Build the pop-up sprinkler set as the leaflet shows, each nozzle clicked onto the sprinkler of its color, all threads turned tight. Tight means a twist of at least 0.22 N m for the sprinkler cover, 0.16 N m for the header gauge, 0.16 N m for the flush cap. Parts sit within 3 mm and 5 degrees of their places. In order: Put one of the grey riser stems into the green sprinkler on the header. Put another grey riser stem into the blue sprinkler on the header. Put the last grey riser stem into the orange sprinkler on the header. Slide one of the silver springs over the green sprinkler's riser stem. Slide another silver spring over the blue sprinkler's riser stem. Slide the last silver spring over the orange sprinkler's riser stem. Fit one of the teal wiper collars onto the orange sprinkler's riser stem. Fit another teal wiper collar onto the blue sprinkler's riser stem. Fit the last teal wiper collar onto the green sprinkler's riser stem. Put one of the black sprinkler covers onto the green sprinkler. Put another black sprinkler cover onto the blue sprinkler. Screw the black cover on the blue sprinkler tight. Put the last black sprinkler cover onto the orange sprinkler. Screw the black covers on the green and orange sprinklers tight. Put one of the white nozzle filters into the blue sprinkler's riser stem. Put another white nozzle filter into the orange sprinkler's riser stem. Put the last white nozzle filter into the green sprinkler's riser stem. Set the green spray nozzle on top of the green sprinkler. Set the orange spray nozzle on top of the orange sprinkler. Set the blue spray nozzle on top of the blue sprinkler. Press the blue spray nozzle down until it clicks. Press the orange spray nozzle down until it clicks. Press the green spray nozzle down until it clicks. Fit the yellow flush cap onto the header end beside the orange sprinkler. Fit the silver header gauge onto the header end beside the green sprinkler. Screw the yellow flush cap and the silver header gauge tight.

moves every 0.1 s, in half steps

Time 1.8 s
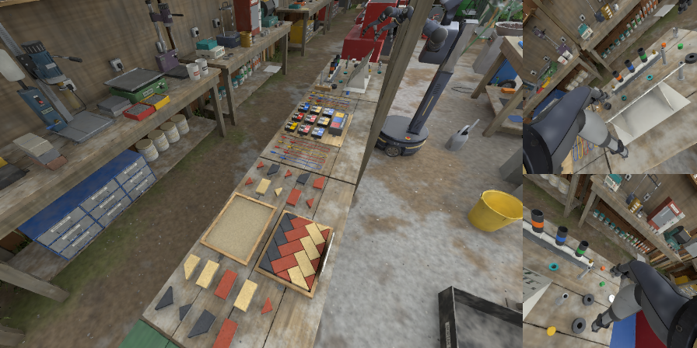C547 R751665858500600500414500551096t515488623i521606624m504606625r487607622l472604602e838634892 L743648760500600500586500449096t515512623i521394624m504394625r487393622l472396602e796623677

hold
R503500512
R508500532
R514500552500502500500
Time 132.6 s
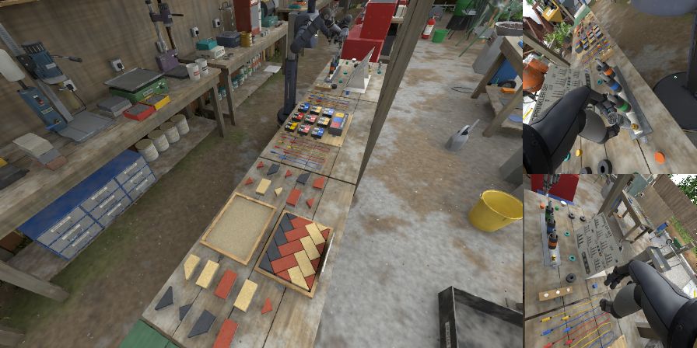C547 R631638725500600501593500536027t515526624i523568626m507568625r490540566l479539559e562646737 L693685883500600501537499593019t514473624i524437626m506440625r490457555l478458551e683684963

L494446451500498500500e563466463
L491442441e568470443
L490442439497498501500e562474431
L492452444e553464445
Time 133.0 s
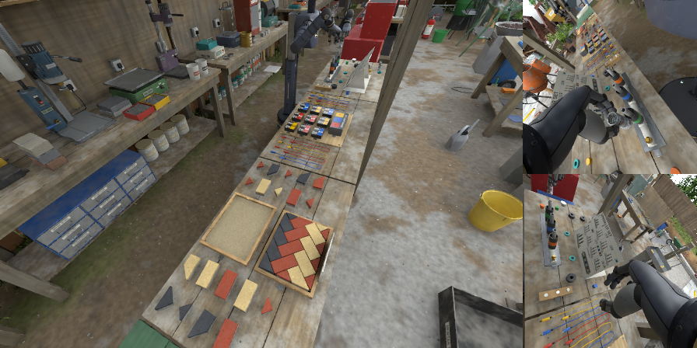C547 R631638725500600501593500536027t515526624i523568626m507568625r490540566l479539559e562646737 L692672870500600500536500593019t514473624i524437626m507440625r490457555l478458551e697677951

L493470453e537470462
L495500472
L498518486
L498516495
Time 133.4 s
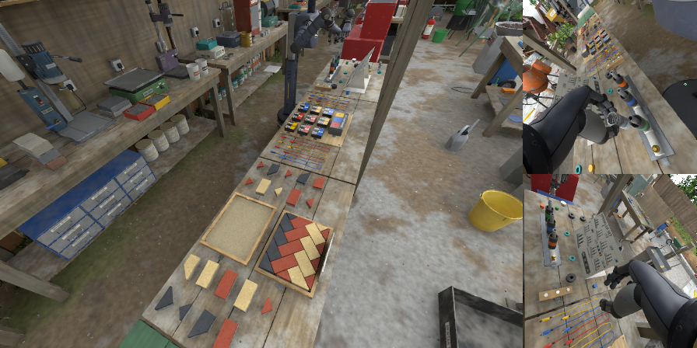C547 R631638725500600501593500536027t515526624i523568626m507568625r490540566l479539559e562646737 L691672864500600500536500593019t514473624i524437626m507440625r490457555l478458551e702675945

Lt503486497m500504499
L500500500
hold
L498502499
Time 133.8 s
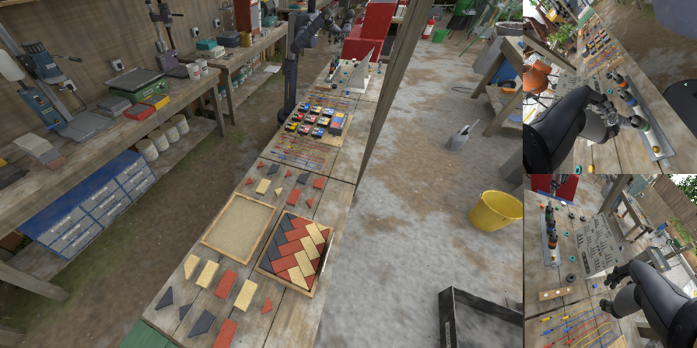C547 R631638725500600501593500536027t515526624i523568626m507568625r490540566l479539559e562646737 L691673864500600500536500593019t514473625i524437626m507440626r490457555l478458551e701675945

L488508492
L482512487
L483514488
L490514493
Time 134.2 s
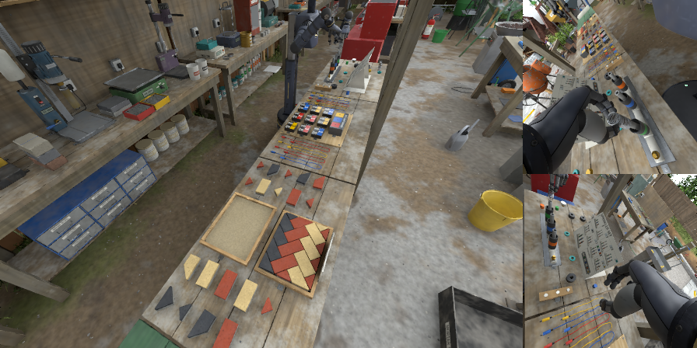C547 R631638725500600501593500536027t515526624i523568626m507568625r490540566l479539559e562646737 L687675861500600500536500593019t514473625i524437626m507440626r490457555l478458551e701677944

L496514498
L499514502
L499514502
L500518500
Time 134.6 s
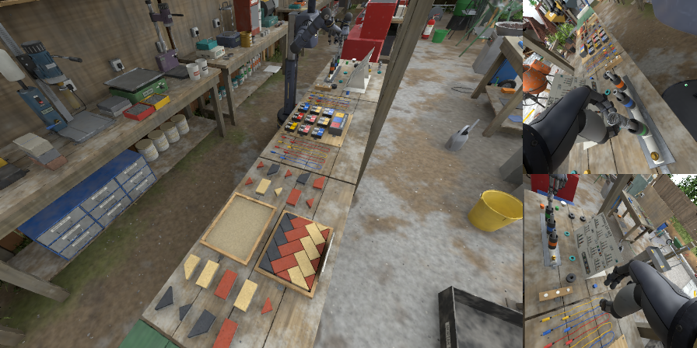C547 R631638725500600501593500536027t515526624i523568626m507568625r490540566l479539559e562646737 L687679861500600500536500593019t514473625i524437626m507440626r490457555l478458551e700678945

L500528500
L500540500
L499550502
L499556502t503489497i499509497m500501499
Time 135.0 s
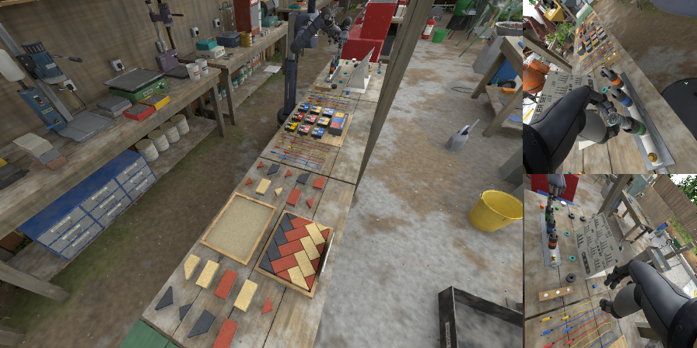C547 R631638725500600501593500536027t515526624i523568626m507568625r490540566l479539559e562646737 L687688861500600500536500593019t515473625i524437626m507440626r490457555l478458551e695682948

L500558500
L500556500
L500550500
L500538500
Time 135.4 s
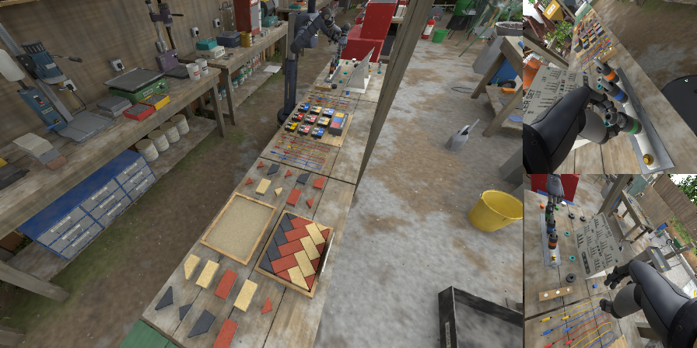C547 R631638725500600501593500536027t515526624i523568626m507568625r490540566l479539559e562646737 L687700861500600500536500593020t515473624i525437626m507440625r490457555l478458551e690686953

L500522500
L500508500
L500502500t502488497i498510497
Lm500502499
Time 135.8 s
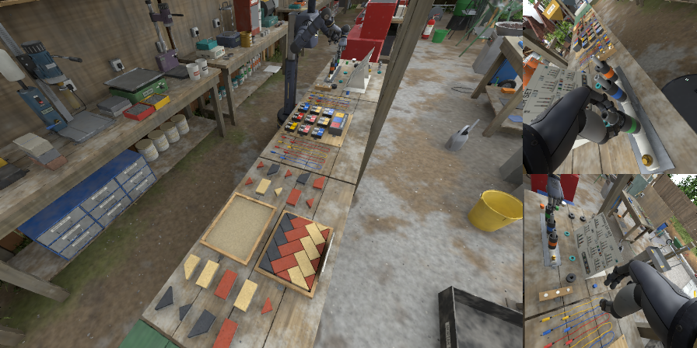C547 R631638725500600501593500536027t515526624i523568626m507568625r490540566l479539559e562646737 L687702861500600500536500593020t515473624i525437626m507440625r490457555l478458551e688687954

hold
hold
Lt502492498i498507498
Lt500498500i500502500m500501500
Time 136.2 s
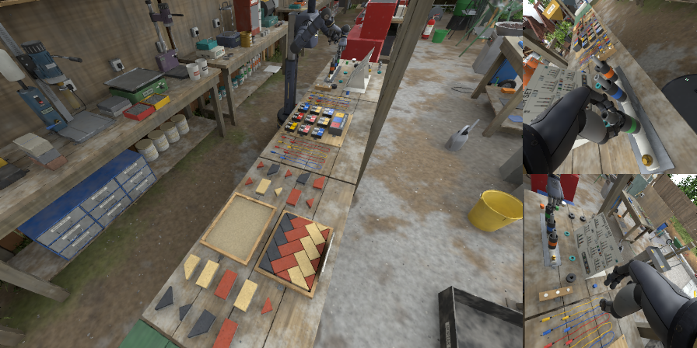C547 R631638725500600501593500536027t515526624i523568626m507568625r490540566l479539559e562646737 L687702861500600500536500593020t515473624i524437626m507440625r490457555l478458551e688687954

Lt500501500i500499500m500499500
Lt500502500i500498500m500497500
Lt500503500i500496500m500496500
Lt500505500i500493500m500493500r500501501l500500501
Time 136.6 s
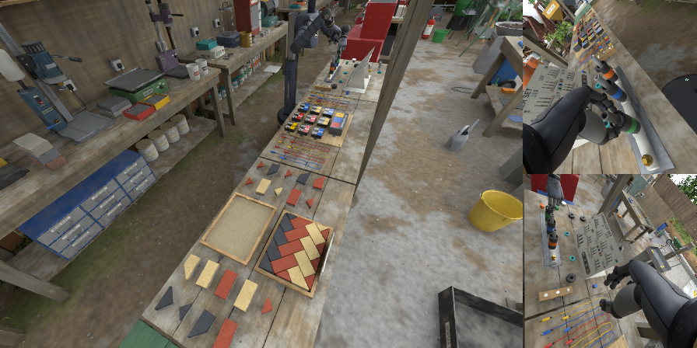C547 R631638725500600501593500536027t515526624i523568626m507568625r490540566l479539559e562646737 L687702861500600500536500593026t515476625i525433626m507436625r490457555l478458551e688687954

Lt500504500m500492500r500502504l500502504
Lt500501500i499497499l500501503
Lt500499500r500502506l501502505
Lt500498500r500500504l500500503
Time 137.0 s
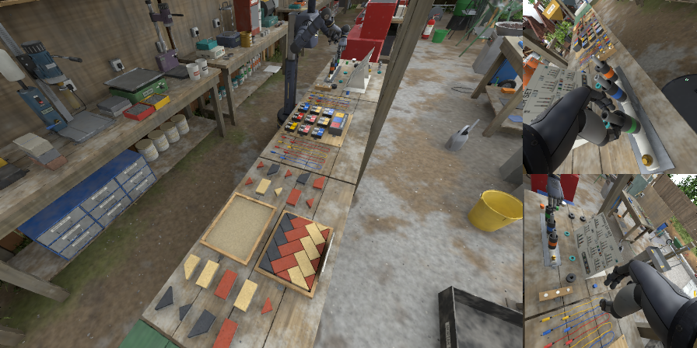C547 R631638725500600501593500536027t515526624i523568626m507568625r490540566l479539559e562646737 L687702861500600500536500593034t515478625i524429625m507429625r490459561l478460556e688687954

Lr500500503l500500503
Lr500500502l500500502
L499492502r500500502
L499472502r500500502l501500501
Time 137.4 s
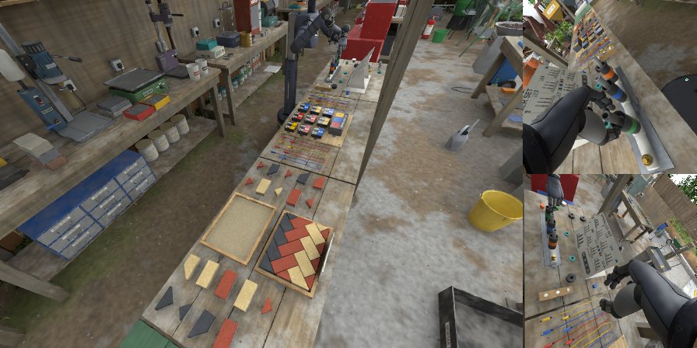C547 R631638725500600501593500536027t515526624i523568626m507568625r490540566l479539559e562646737 L687700862500600500536500593033t515477625i524429625m507429625r490459564l478460558e689687954

L500452500502498501500r500500502l501500501
L502436501500496500500
L511434505500492500500t500505500i500494500m500494500r500501501l500501501
L533452519500484500500l500501501e513480506
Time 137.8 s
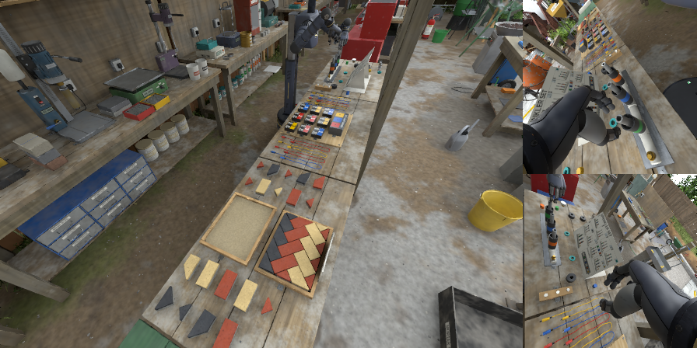C547 R631638725500600501593500536027t515526624i523568626m507568625r490540566l479539559e562646737 L689687862500600500531500595038t515479625i524426625m507426625r490460566l478461559e694682951

L555476534500474500500i500496500
L574496544500466500500t500502500
L585506549500464500500
L589512551500464500500
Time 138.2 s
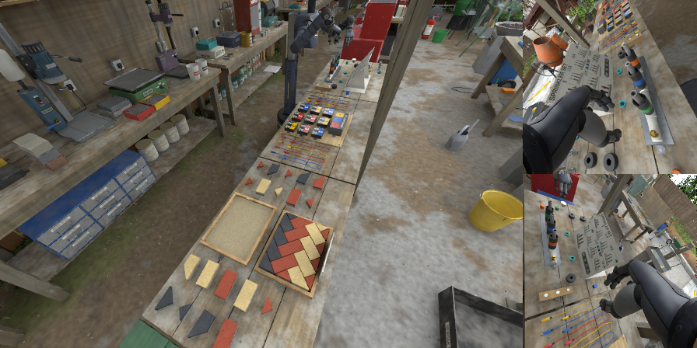C547 R631638725500600501593500536027t515526624i523568626m507568625r490540566l479539559e562646737 L706687872500600500506500600044t515482625i524424625m507423625r490460566l478461560e691678960

L585512549500464500500
L577510543501466498500
L566508539501472498500
L554506531500478500500
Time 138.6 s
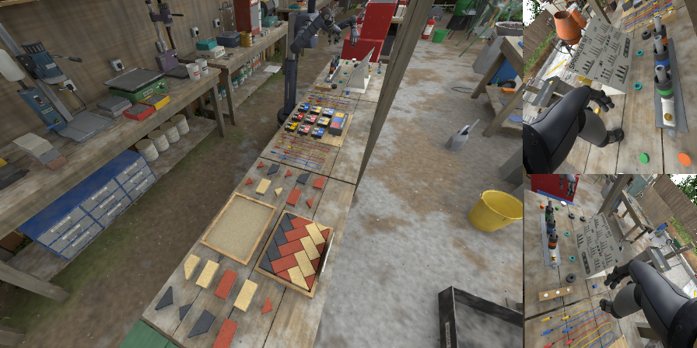C547 R631638725500600501593500536027t515526624i523568626m507568625r490540566l479539559e562646737 L722689882500600500483500599044t515482625i524424625m507423625r490460566l478461560e687674968

L538506522500484500500
L517502510
hold
L498500499
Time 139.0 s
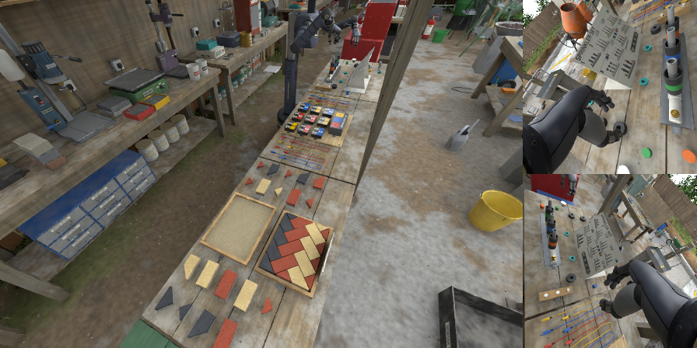C547 R631638725500600501593500536027t515526624i523568626m507568625r490540566l479539559e562646737 L726689884500600500478500597044t515482625i524424625m507423625r490460566l478461560e686673970

hold
B500500498
B500500487
B500500470
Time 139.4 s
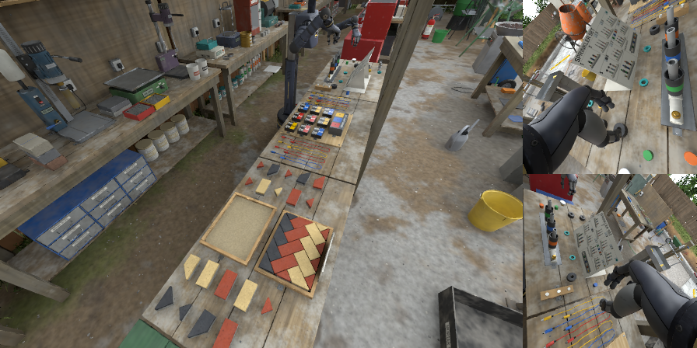C547 R628638725500600501594500533027t515526624i523568626m507568625r490540566l479539559e560646738 L726689881500600499480500598044t515482625i524424625m507423625r490460566l478461560e687673969

R496500498 L499498497 B500500453
B500500443
R495502498 L497500497 B500500438
B500500441
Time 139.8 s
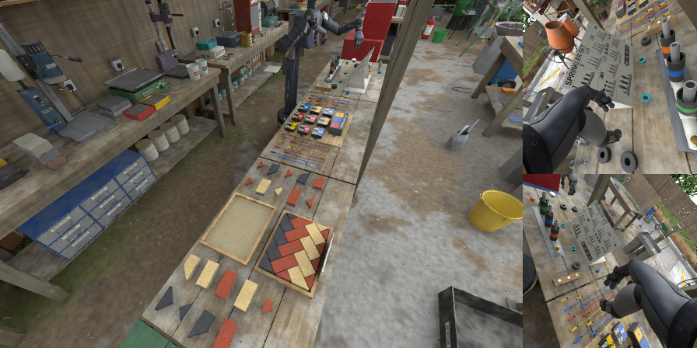C547 R600638721500600501599500516027t515526624i523568626m507568625r490540566l479539559e538647745 L725689857500600500498500600044t515482625i524424625m507423625r490460566l478461560e702673952

B500500450
B500500465
R504498502 B500500483
L503500503
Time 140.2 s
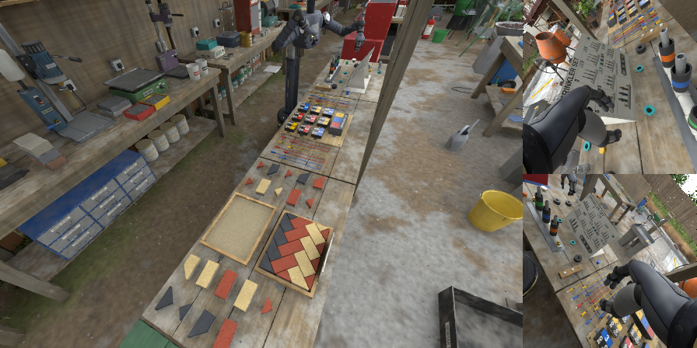C547 R587638721501600501600499507027t515526624i523568626m507568625r490540566l479539559e524647753 L723689845500600500507500600044t515482625i524424625m507423625r490460566l478461560e710673939

R506498501
R504500502
hold
R498500499
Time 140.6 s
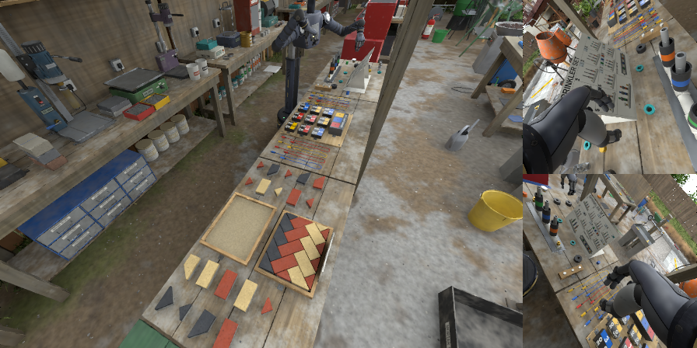C547 R588638721500600501600500507027t515526624i523568626m507568625r490540566l479539559e524646752 L723689846500600500507500600044t515482625i524424625m507423625r490460566l478461560e710673940

hold
hold
L514492504500494500500
L530488507500486500500
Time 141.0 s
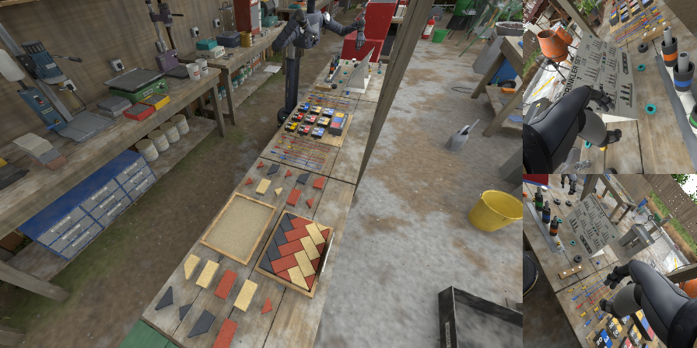C547 R588638721500600501600500508027t515526624i523568626m507568625r490540566l479539559e524646752 L725688847500600500503500600044t515482625i524424625m507423625r490460566l478461560e710673940

L550498511500480500500
L568512515500474500500
L580522518500470500500
L585530521500468500500
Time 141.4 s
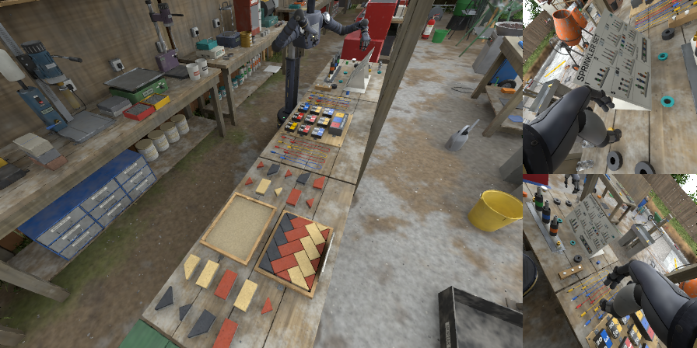C547 R588638721500600501600500507027t515526624i523568626m507568625r490540566l479539559e524646752 L741691850499600500483500599044t515482625i524424625m507423625r490460566l478461560e710672942

L585534521500466500500
L586536519501466498500
L586536519501466498500
L586536519501466498500
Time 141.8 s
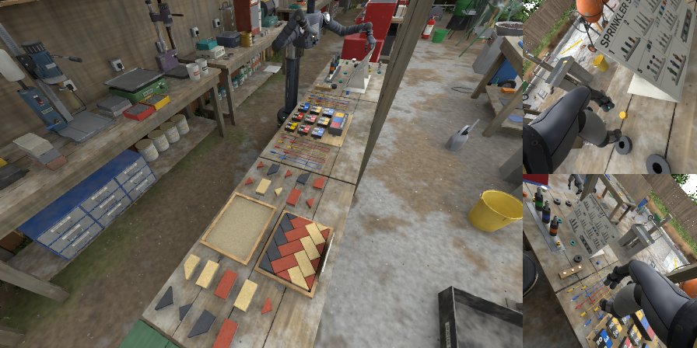C547 R588638721500600501600500507027t515526624i523568626m507568625r490540566l479539559e524646752 L760699855499600500458500591044t515482625i524424625m507423625r490460566l478461560e709673941

L586536519501466498500
L586534519499466497500
L586534519501464498500
L586534519501466498500
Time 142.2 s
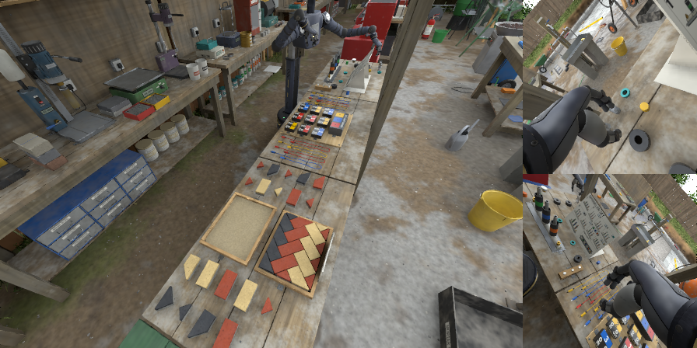C547 R588638721500600501600500507027t515526624i523568626m507568625r490540566l479539559e524646752 L779707859499600500436499576044t515482625i524424625m507423625r490460566l478461560e711676936

L586534519501466498500
L582534517500466500500
L575530514499470497500
L565526512501474498500
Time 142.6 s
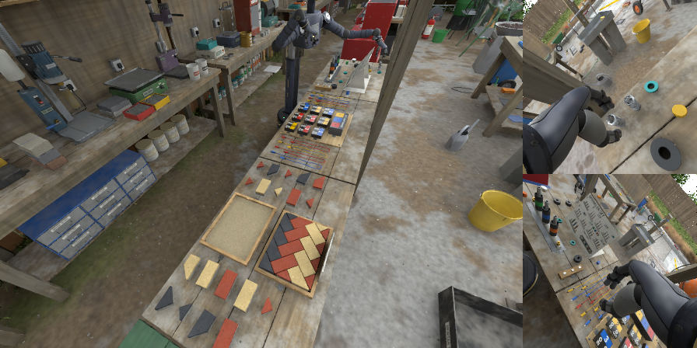C547 R588638721500600501600500507027t515526624i523568626m507568625r490540566l479539559e524646752 L796715863499600500419499559044t515482625i524424625m507423625r490460566l478461560e714677926

L552520510501480498500
L541514507501484498500
L523508504
hold
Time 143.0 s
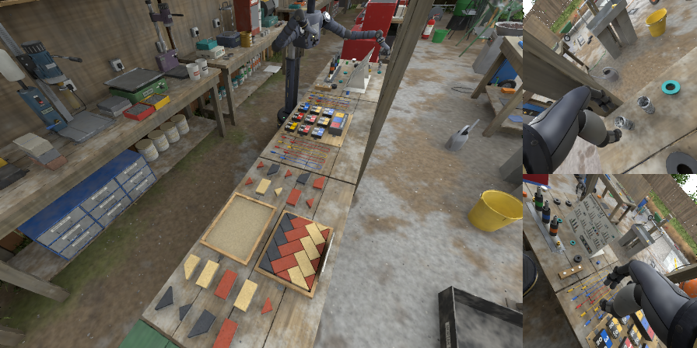C547 R588638721500600501600500507027t515526624i523568626m507568625r490540566l479539559e524646752 L803717865499600500414499551044t515482625i524424625m507423625r490460566l478461560e716676920

hold
hold
L499510502
L497522501498500499500
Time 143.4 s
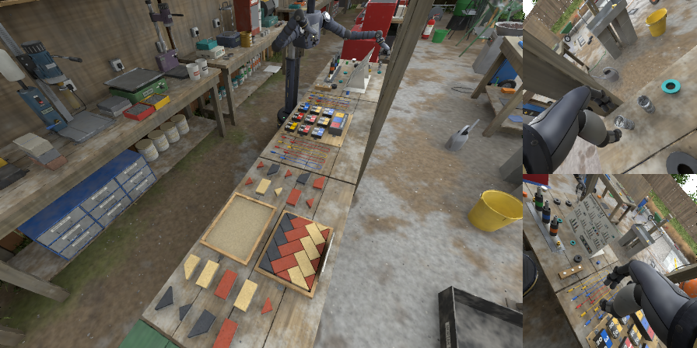C547 R588638721500600501600500507027t515526624i523568626m507568625r490540566l479539559e524646752 L803719865500600500414500551044t515482625i524424625m507423625r490460566l478461560e716676920

L498532499
L500534500
L500528500
L500522500t500495500i500504500m500504500
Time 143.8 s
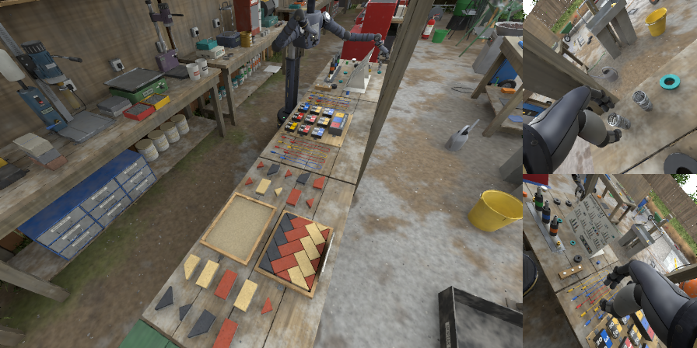C547 R588638721500600501600500507027t515526624i523568626m507568625r490540566l479539559e524646752 L803725865500600500414500551044t515482625i524424625m507423625r490460566l478461560e715679919

L500514500t500494500i500505500m500505500
L500506500m500505500
L500502500t500495500i500505500m500505500
Lt500496500i500504500m500505500
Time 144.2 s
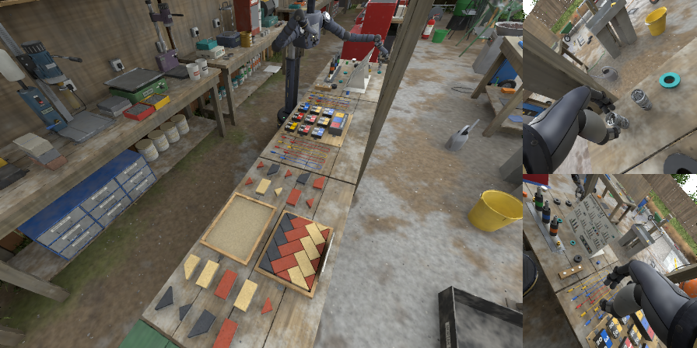C547 R588638721500600501600500507027t515526624i523568626m507568625r490540566l479539559e524646752 L803727865500600500414500551030t515475625i524430625m507430625r490460566l478461560e714679919

Lt500495500i500504500m500505500
Lt500495500i500505500m500505500
Lt500495500m500505500
Lt500500499i500505500m499500500
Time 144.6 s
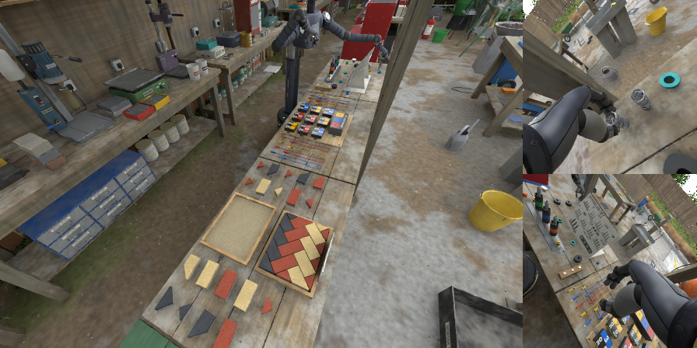C547 R588638721500600501600500507027t515526624i523568626m507568625r490540566l479539559e524646752 L803727865500600500414500551023t515473625i524435626m507434626r490460566l478461560e714679919

Lt500495499i500501500m500502499
Lt501490497i499502499m500504498r500499498l501499498
Lt501486497i499503499m500505498r500500497
Lt501490498r500500497l501500497
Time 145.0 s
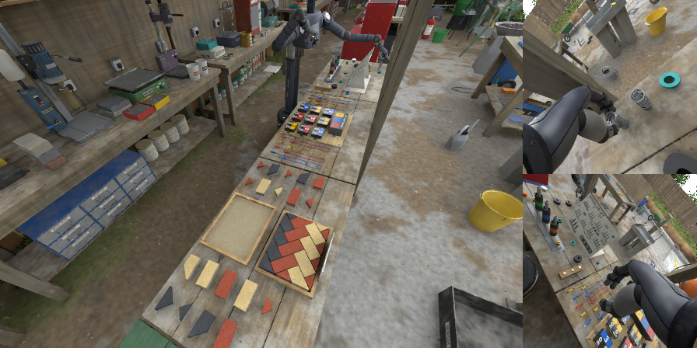C547 R588638721500600501600500507027t515526624i523568626m507568625r490540566l479539559e524646752 L803727865500600500414500551022t515471624i524434626m506434625r490460564l479460558e714679919

L500498500r500500497l501500497
L496482500501502498500i499505499m500506498r500500497
L488462497501506498500r500500497l500500498
L466452493500516500500r500500497l500500498
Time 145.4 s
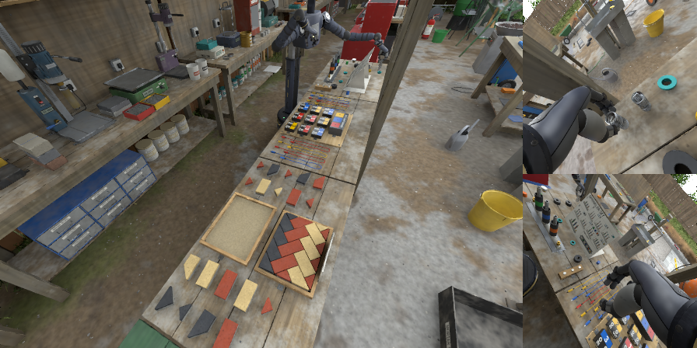C547 R588638721500600501600500507027t515526624i523568626m507568625r490540566l479539559e524646752 L801721864501600500416501554022t515471625i523435626m507434625r490460560l479460555e714679921

L442450487499528502500
L424452483499534502500t501490497r500499497l500499498
L414452481500536500500t501488497i500505498l500499498
L406456480500538500500t501487496m499506498
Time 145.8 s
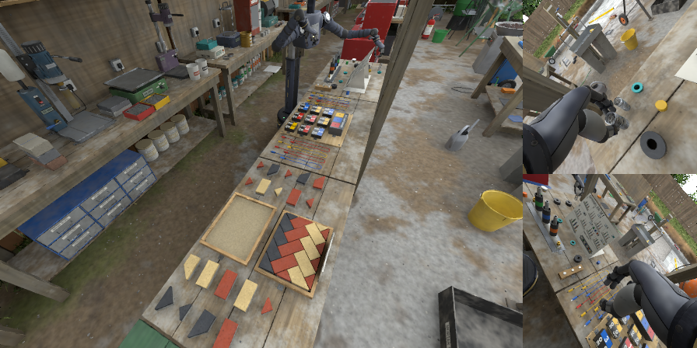C547 R588638721500600501600500507027t515526624i523568626m507568625r490540566l479539559e524646752 L784711860501600500433501574021t515471624i524435625m507434625r490459557l479459552e712677931

L404458479499538502500i499506498r499499499l500499499
L406460480501538503500m500507498l500499499
L407460478501538503500r500499499
L407460478499538502500r500499499
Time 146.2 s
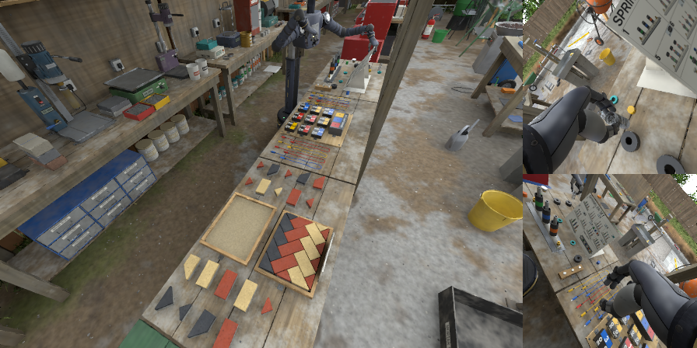C547 R588638721500600501600500507027t515526624i523568626m507568625r490540566l479539559e524646752 L763702856501600500456500590021t515471624i524435625m507434626r490458556l478458551e709675939

L404460479499538502500
L404460479499538502500
L404460479499538502500
L406460480501538503500
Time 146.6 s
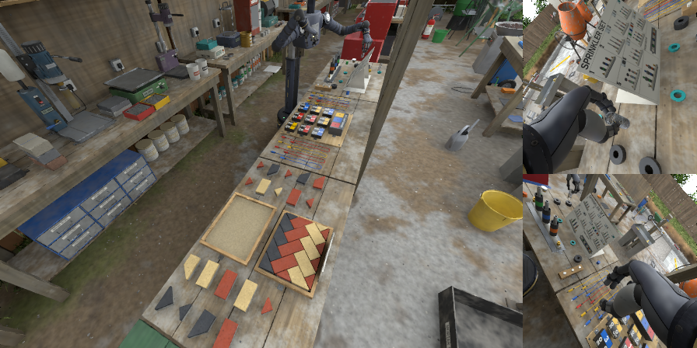C547 R588638721500600501600500507027t515526624i523568626m507568625r490540566l479539559e524646752 L742694851501600500483500599021t515471624i524435625m507434626r490458556l478458551e709673942

L407460478501538503500
L405460477499538502500
L405460477499538502500
L406460480499538502500
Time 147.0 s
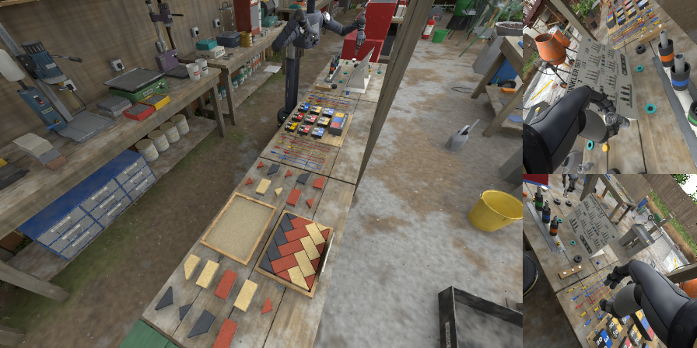C547 R588638721500600501600500507027t515526624i523568626m507568625r490540566l479539559e524646752 L722685846501600500512500599021t515471624i524435625m507434626r490458556l478458551e711672939

L406460480499538502500
L407460478502538501500
L407462478502538501500
L405464477499536502500
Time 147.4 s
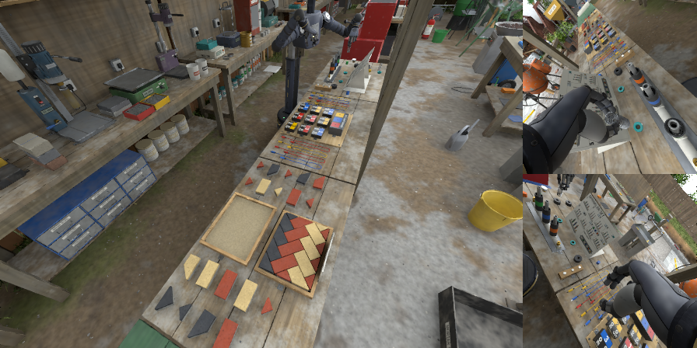C547 R588638721500600501600500507027t515526624i523568626m507568625r490540566l479539559e524646752 L701676841501600500540499592021t515471624i524435625m507434626r490458556l478458551e715673928

L406466480499536502500
L414474481500532500500t500489497i500505499r500499500
L426484484500528500500t500490498m499506498
L444498488499524502500t500492498i500504499
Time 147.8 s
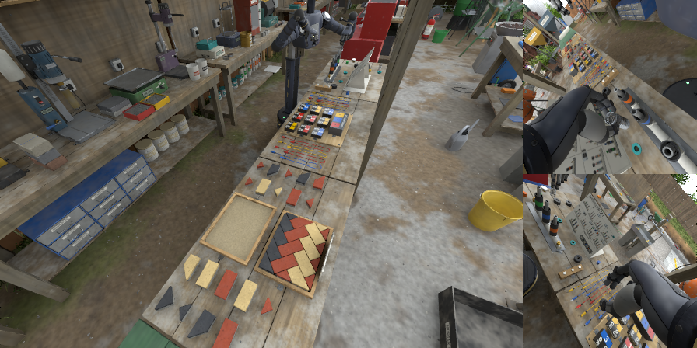C547 R588638721500600501600500507027t515526624i523568626m507568625r490540566l479539559e524646752 L683672837501600500561499580021t515471624i524435625m506434626r490457556l478458551e719673913

L462510492501516503500
L480510495501508503500t500491498
Li499503499m500505498
hold
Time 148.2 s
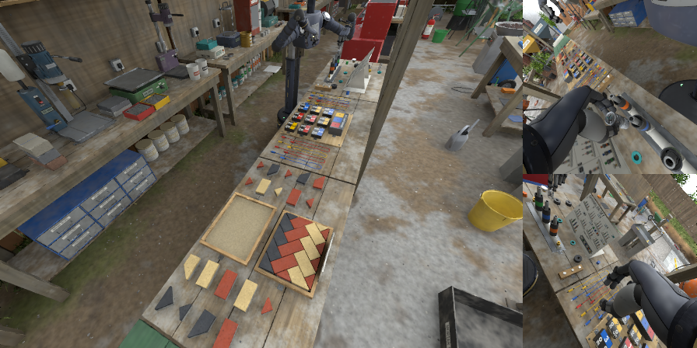C547 R588638721500600501600500507027t515526624i523568626m507568625r490540566l479539559e524646752 L679673836500600501565499576021t515471624i524435625m506435625r490457556l478458551e718675910

hold
L489506504
L478512505502500501500
L478514505504500502500
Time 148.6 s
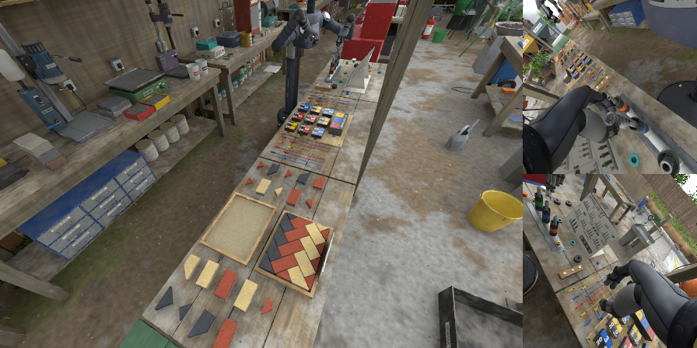C547 R588638721500600501600500507027t515526624i523568626m507568625r490540566l479539559e524646752 L676675837500600502565499576021t515471624i524435625m506435625r490457556l478458551e718676910

L485512504
L495512502
L499514502
L500514500
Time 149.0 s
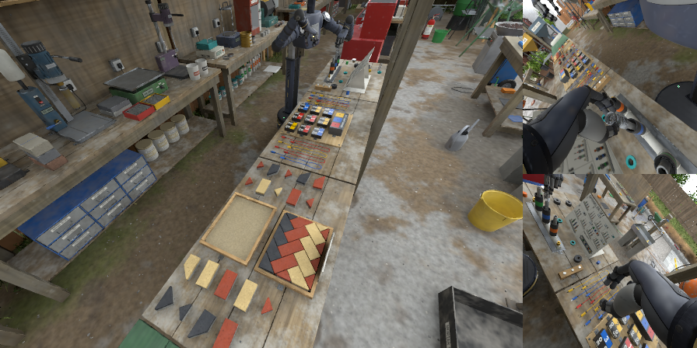C547 R588638721500600501600500507027t515526624i523568626m507568625r490540566l479539559e524646752 L675678838499600502565499576021t515471624i524435625m506435625r490457556l478458551e717677911

L500516500
L500526500
L500538500t501489497i499504499m500506498
L500548500
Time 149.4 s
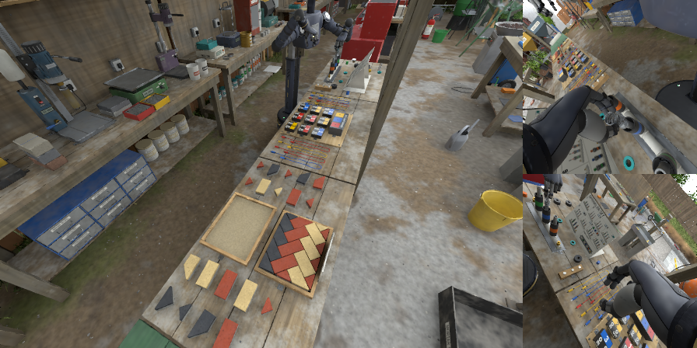C547 R588638721500600501600500507027t515526624i523568626m507568625r490540566l479539559e524646752 L675685837499600502565499576021t515471624i524435625m506435625r490457556l478458551e715680914

L500556500
L500558500t501491498i500503499m500505498
L500556500
L500550500e478522519
